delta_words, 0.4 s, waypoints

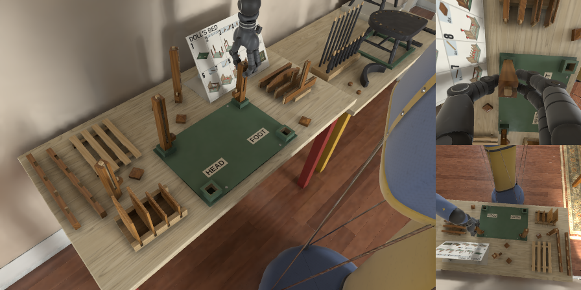R 119 738 1024, 1 100 0, 68 -1 -73, 26, tips 0 -26 176, 15 23 178, -15 23 178. Base. Camera 1694, 2 77 64, 100 -2 0

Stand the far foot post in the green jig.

R down 10 tipaway 0 close 15t500521492i500484494m500484494 B500500499
